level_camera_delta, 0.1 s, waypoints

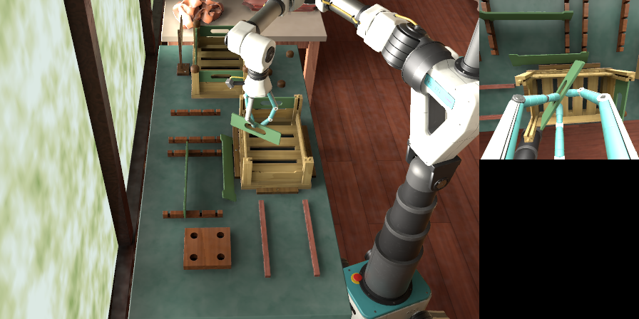R 78 1147 1310, 1 100 7, 49 -6 87, 17, tips 0 -4 197, 17 11 199, -17 11 200. Base. Camera 1328, 2 71 71, 100 -2 0

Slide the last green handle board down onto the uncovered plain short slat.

R543487442502464498496t500503499i501499500m501498500 B500499500
